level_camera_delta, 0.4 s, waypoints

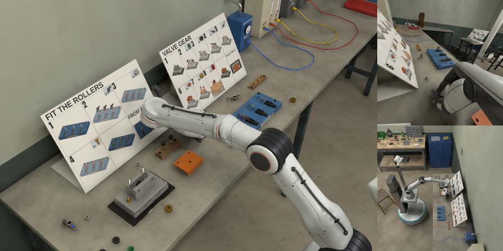R 15 1071 1171, -3 90 44, 99 -4 15, 4, tips 21 47 176, 23 82 178, 9 62 95, -14 57 84, -30 57 76. Base. Camera 1099, 0 67 75, 100 0 0

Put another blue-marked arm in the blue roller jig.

R517464508500484500496t500508498i501493498m500501495r499501497l500501497 B500500500
